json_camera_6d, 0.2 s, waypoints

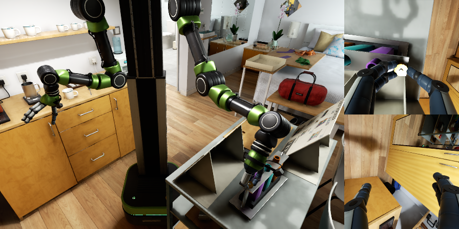R -644 30 988, -44 90 2, -29 -12 -95, 126, tips 0 -75 146, 12 74 147, -12 74 147. L 276 247 722, 2 84 54, -75 37 -55, 17, tips 0 18 144, 12 -16 145, -12 -15 145. Base. Camera 744, 0 -85 -53
{"right": {"position": [-0.644, 0.030, 0.988], "rotation": [0.848, 0.427, -0.314, -0.289, -0.124, -0.949], "gripper": 0.126, "thumb": [0.000, -0.075, 0.146], "index": [0.012, 0.074, 0.147], "middle": [-0.012, 0.074, 0.147]}, "left": {"position": [0.276, 0.247, 0.722], "rotation": [0.660, 0.399, -0.637, -0.751, 0.370, -0.547], "gripper": 0.017, "thumb": [0.000, 0.018, 0.144], "index": [0.012, -0.016, 0.145], "middle": [-0.012, -0.015, 0.145]}, "base": [0.000, 0.000, 0.000]}

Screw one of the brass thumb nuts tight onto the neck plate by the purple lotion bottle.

{"right": {"position": [-0.643, 0.030, 0.988], "rotation": [0.848, 0.427, -0.314, -0.289, -0.123, -0.949], "gripper": 0.126, "thumb": [0.000, -0.075, 0.146], "index": [0.012, 0.074, 0.147], "middle": [-0.012, 0.074, 0.147]}, "left": {"position": [0.276, 0.246, 0.721], "rotation": [0.741, 0.355, -0.570, -0.672, 0.396, -0.626], "gripper": 0.015, "thumb": [0.000, 0.019, 0.144], "index": [0.012, -0.017, 0.145], "middle": [-0.012, -0.016, 0.145]}, "base": [0.000, 0.000, 0.000]}
